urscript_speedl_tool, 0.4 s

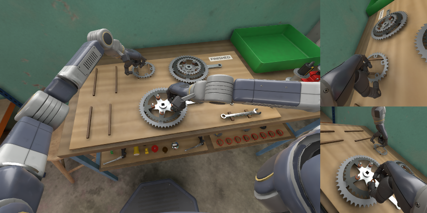R 50 487 334, -17 99 -3, -47 -6 88, 3, tips 18 33 106, 19 58 109, 6 44 68, -10 41 60, -21 40 55. L -119 509 555, 0 100 0, -73 0 -69, 29, tips 16 -16 107, 16 -77 107, 6 -44 74, -9 -40 66, -21 -39 59. Base. Camera 540, 0 83 56, 100 0 0

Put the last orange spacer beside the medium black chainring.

speedl(in_tool([-0.001, 0.000, 0.015, 0.00, 0.02, 0.00]), a=5) # right
rq_move(255) # right
set_thumb([-0.002, 0.000, 0.002]) # right
set_index([0.000, 0.000, 0.000]) # right
set_middle([0.000, 0.000, 0.000]) # right
set_ring([0.000, 0.000, 0.000]) # right
set_little([0.000, 0.000, 0.000]) # right
speedl(in_tool([-0.001, 0.000, 0.000, 0.00, 0.00, 0.00]), a=5) # left
rq_move(179) # left
set_thumb([0.000, 0.000, 0.000]) # left
set_index([0.000, 0.000, 0.000]) # left
set_middle([0.000, 0.000, 0.000]) # left
set_ring([0.000, 0.000, 0.000]) # left
set_little([0.000, 0.000, 0.000]) # left
set_base([0.000, 0.000, 0.000])
